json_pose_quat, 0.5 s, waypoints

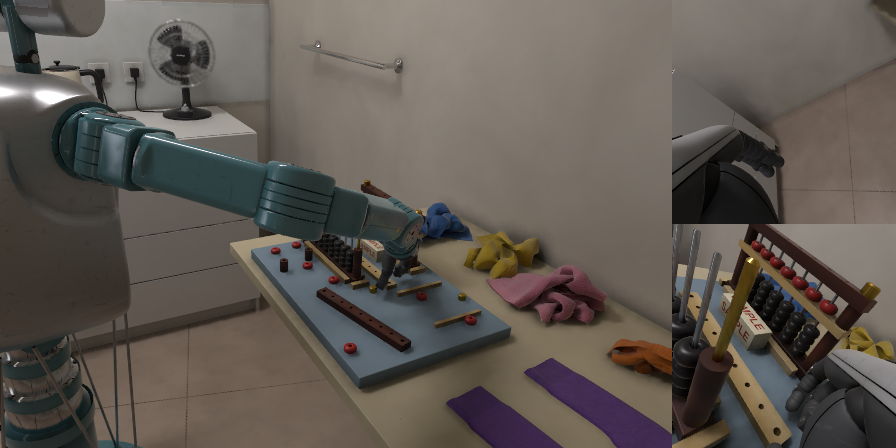R 514 -482 835, -1 21 -98, 100 5 0, 21, tips 17 22 107, 17 72 108, 6 43 74. L 317 345 825, -14 -1 -99, -99 0 14, 96, tips 15 12 123, 21 -106 124, 4 -106 125. Base. Camera -330 -959 1385, 74 54 -40, 61 -79 4
{"right": {"position": [0.514, -0.482, 0.835], "rotation": [0.077, -0.683, -0.722, -0.074], "gripper": 0.021, "thumb": [0.017, 0.022, 0.107], "index": [0.017, 0.072, 0.108], "middle": [0.006, 0.043, 0.074]}, "left": {"position": [0.317, 0.345, 0.825], "rotation": [0.051, 0.706, -0.705, -0.047], "gripper": 0.096, "thumb": [0.015, 0.012, 0.123], "index": [0.021, -0.106, 0.124], "middle": [0.004, -0.106, 0.125]}, "base": [0.000, 0.000, 0.000]}

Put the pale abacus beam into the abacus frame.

{"right": {"position": [0.513, -0.481, 0.824], "thumb": [0.017, 0.021, 0.107], "middle": [0.006, 0.043, 0.073]}, "left": {"position": [0.318, 0.345, 0.825]}}
